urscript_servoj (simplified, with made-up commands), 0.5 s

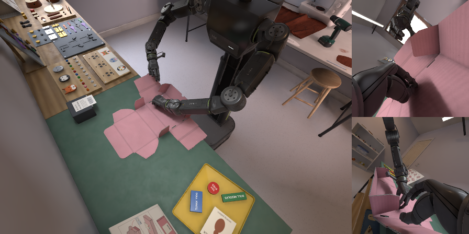R joints 0 64 -30 108 -46 29 93, 415 -197 885, 24 49 -84, 42 72 55, 38, tips 13 14 104, 20 65 105, 6 65 105, -8 34 55, -18 32 50. L joints 58 15 -102 66 -16 17 66, 495 -105 793, 17 -43 -89, -7 89 -45, 0, tips 12 -38 99, 21 -41 105, 3 -39 103, -8 -35 50, -18 -34 46. Torso joints 767. Base. Camera 846 465 1629, -38 -42 -83, -77 63 4
right: servoj([-0.0025, 1.1175, -0.5201, 1.8923, -0.8086, 0.5133, 1.6230])
right: rq_move(133)
right: set_thumb([0.013, 0.014, 0.104])
right: set_index([0.020, 0.065, 0.105])
right: set_middle([0.006, 0.065, 0.105])
right: set_ring([-0.008, 0.034, 0.055])
right: set_little([-0.018, 0.032, 0.050])
left: servoj([1.0097, 0.2604, -1.7742, 1.1469, -0.2749, 0.2911, 1.1550])
left: rq_move(255)
left: set_thumb([0.012, -0.038, 0.099])
left: set_index([0.021, -0.041, 0.105])
left: set_middle([0.003, -0.039, 0.103])
left: set_ring([-0.008, -0.035, 0.050])
left: set_little([-0.018, -0.034, 0.046])
set_torso([0.767])
set_base([0.000, 0.000, 0.0000])

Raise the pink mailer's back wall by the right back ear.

right: servoj([0.7180, 0.8144, -0.9209, 1.4198, -1.2320, 0.9580, 1.8486])
right: rq_move(143)
right: set_thumb([0.013, 0.015, 0.104])
right: set_index([0.020, 0.063, 0.105])
right: set_middle([0.005, 0.064, 0.105])
right: set_little([-0.018, 0.033, 0.050])
left: servoj([0.9968, 0.2496, -1.7718, 1.1243, -0.2790, 0.2930, 1.1447])
left: set_thumb([0.007, -0.035, 0.099])
left: set_index([0.020, -0.039, 0.104])
left: set_middle([0.004, -0.040, 0.104])
left: set_little([-0.018, -0.034, 0.045])
set_base([0.000, 0.000, -0.0003])
